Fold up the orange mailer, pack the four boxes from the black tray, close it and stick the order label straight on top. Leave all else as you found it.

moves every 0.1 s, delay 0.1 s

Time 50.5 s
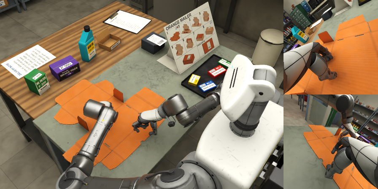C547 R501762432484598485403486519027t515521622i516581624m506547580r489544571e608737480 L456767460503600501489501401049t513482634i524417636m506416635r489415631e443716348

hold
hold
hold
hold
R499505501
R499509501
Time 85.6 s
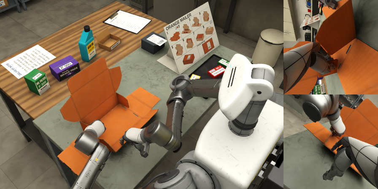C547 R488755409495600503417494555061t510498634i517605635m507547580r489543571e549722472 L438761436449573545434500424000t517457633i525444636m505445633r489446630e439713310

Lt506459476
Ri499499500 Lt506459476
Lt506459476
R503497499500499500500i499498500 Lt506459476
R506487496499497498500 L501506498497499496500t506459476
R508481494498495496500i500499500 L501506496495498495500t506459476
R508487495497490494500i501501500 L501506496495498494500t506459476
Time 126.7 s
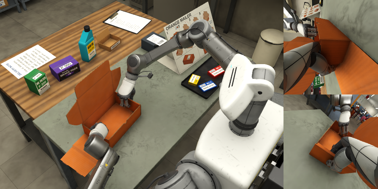C547 R481759478501600504445504417002t517538632i524557632m507557632r489547559e567668502 L440763432442573536448500415002t517462634i525444636m503443634r488442631e445723308

Rt505538480 L504457492494500485500t498510501i500486500m501488501r500493500
Rt505538480 L505461489496501483500t498510501i500486500m502488501r501492500
Rt505538480 L505469487499502482500t498509500i500488500m501488501r500489500
Rt505538480 L505476486501502482500t499507500i500492500m502491501r500488500
Rt505538480 L505479486502501482500t500503500m502495500
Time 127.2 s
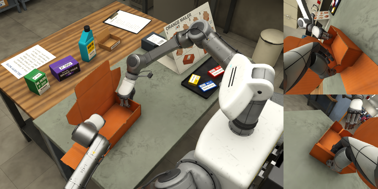C547 R481759478501600503446504416002t517538632i524557632m506557632r489547559e566668502 L444745427464588531448508415032t514474634i525426636m505426635r489429631e435702305

Rt505538481 L505481486503501481500i500498500
R502507500t505538480 L505481486503501481500
Rt505538480 L504481485503501482500
Rt505537481 L503485489503501486500
Rt505537481 L502493495
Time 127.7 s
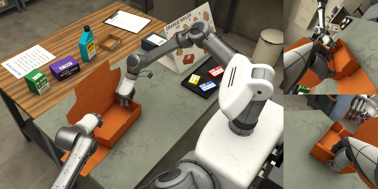C547 R481759478501600503446503416002t517538632i524557632m506557632r489547559e567668502 L448734419495593536453530417040t514477634i525421636m507421635r489421631e434688294

Rt505537481
Rt505537481
Rt505537481
R501506500501501498500t502520492i499493497m499492496r500500501
R501505500503501497500t500501500i500499500m500499500r500500501
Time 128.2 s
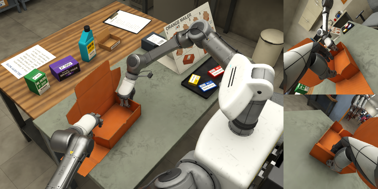C547 R481759478502600504445504416003t517538632i524557632m506557632r489547559e567668502 L448733418501593538454534418040t514477634i525421636m507421635r489421631e434685293

R501504499504501496500t500499500i500501500m500501500r500500501
R501502500505501496500r500500499
R502501499507500495500t500501499i500501500m500501500
R501501498509500494500t500500499i500501500m500501500
R500501497510500493500t500498500i500503500m500503500
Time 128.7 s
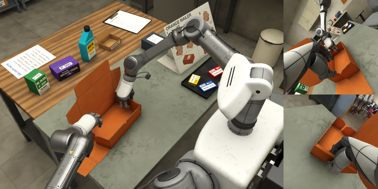C547 R481760478509599514445517418008t516535633i524559633m506559633r489547559e562663500 L448733418501593538454534418040t514477634i525421636m507421635r489421631e434685292

R500502498510500493500i500503500r500500501
R500502498510500493500
R500503498510500493500t500500499i500501500
R500502499508500495500t500499501i501508502m501505502r500496511
Rt500504501i501505502m500503502
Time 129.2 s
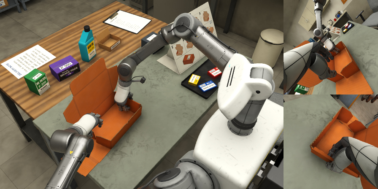C547 R481761478522592532449539423014t516532632i524563633m506562633r489547560e549654492 L448733418501593538454534418040t514477634i525421636m507421635r489421631e434685292

Rt501512498i500499500m500497499r500499505
Rt502520494i499491498m499490496r500501498 L502499501
Rt501515495i499493498
R501500499t499506499i500496499m500494498r500500497
Rt499502500i500500501m500496499r500501497
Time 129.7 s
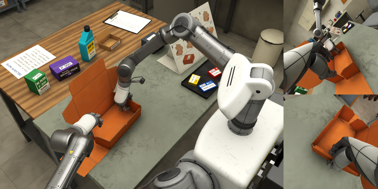C547 R481761478522592533449540424008t517539632i525564634m506564634r489544566e547653491 L448733418501593538454534418040t514477634i525421636m507421635r489421631e434685292

Rt499500501i500501501m500498500r500501497
Rt499499501i500503501m500499500r500501497
R503499500t499498501m500499500
Rt499497500m500500499r500500501
Rt499498500i500502500m500501500r500499503
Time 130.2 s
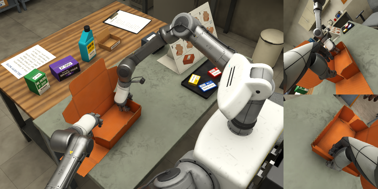C547 R481761478522592533449540424014t516535634i525566635m507564635r489546562e547652491 L448733418501593538454534418040t514477634i525421636m507421635r489421631e434685292

Rr500499504
Rt500499500r500499503
Rt500502500i500499500m500498500r500499503
R502500501t501515496i499493498m499491497r500500501
R503500501499501501500t503530488i498485495m499484492r500501499
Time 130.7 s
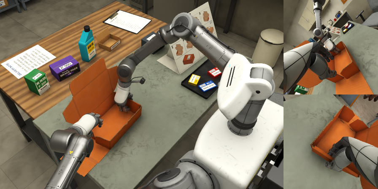C547 R481761478522592533449540424016t516534634i525567635m507565635r489544567e547652491 L448733418501593538454534418040t514477634i525421636m507421635r489421631e434685292

R503499501498501501500t504538481i498481492m499479488r500500497
R502499502498501501500t503534482i498484493m499479487r500501497
Rt503535482i497484493m499477487r500501497
Rt503535482r500501497
Rt503534482i498484493r500501497
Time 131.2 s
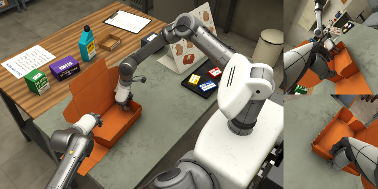C547 R482761479521593530447536423005t517540632i524562633m506563634r489546563e550654493 L448733418501593538454534418040t514477634i525421636m507421635r489421631e434685292

Rt503535481
R502502500499500501500t503535481r500501498
R502505500497500502500t503535482
R502507501497500502500t503535482i497485494
R503509501497500502500t503535481
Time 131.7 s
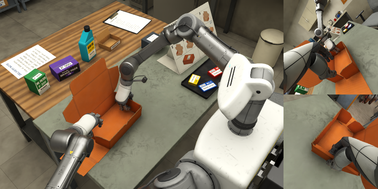C547 R482762479518595526446532422004t517540632i525560633m507561633r489547560e552655494 L448733418501593538454534418040t514477634i525421636m507421635r489421631e434685292

R503511502497501501500t503536481i498487495
R503513502498501501500t505538479i498486493m499484491
Rt505539479i498487494
R503512503499500500500t505539479
Rt505540479m504486493
